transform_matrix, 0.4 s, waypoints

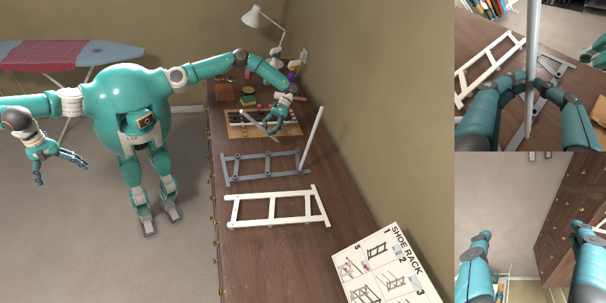R 395 -313 352, 11 13 -98, 2 99 14, 126, tips 0 -75 146, 12 74 147, -12 74 147. L 382 564 200, 33 -72 -62, -94 -28 -17, 8, tips 0 12 143, 12 -13 146, -12 -13 146. Base. Camera 1172 -114 1105, -60 35 -72, 46 89 4
right matrix: -0.994 0.023 0.109 0.395 0.037 0.990 0.134 -0.313 -0.105 0.137 -0.985 0.352; gripper: 0.126; thumb: 0.000 -0.075 0.146; index: 0.012 0.074 0.147; middle: -0.012 0.074 0.147
left matrix: 0.053 -0.943 0.328 0.382 -0.638 -0.285 -0.715 0.564 0.768 -0.171 -0.617 0.200; gripper: 0.008; thumb: 0.000 0.012 0.143; index: 0.012 -0.013 0.146; middle: -0.012 -0.013 0.146
base: 0.000 0.000 0.000

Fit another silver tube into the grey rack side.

left matrix: 0.063 -0.829 0.555 0.461 -0.295 -0.547 -0.783 0.512 0.953 -0.115 -0.279 0.210; gripper: 0.000; thumb: 0.000 -0.021 0.121; index: 0.012 0.019 0.128; middle: -0.012 0.018 0.129
